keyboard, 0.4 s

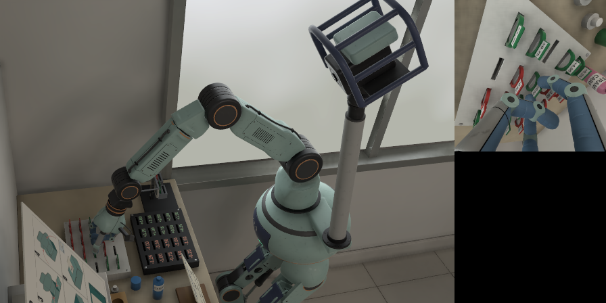R -229 1324 1218, -30 95 -10, -91 -31 -28, 31, tips 0 28 102, 18 11 147, -18 10 147. Base. Camera 1383, 8 60 80, 99 -12 0

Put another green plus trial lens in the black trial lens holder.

> x4 index -2 0 0 middle 3 -2 -1
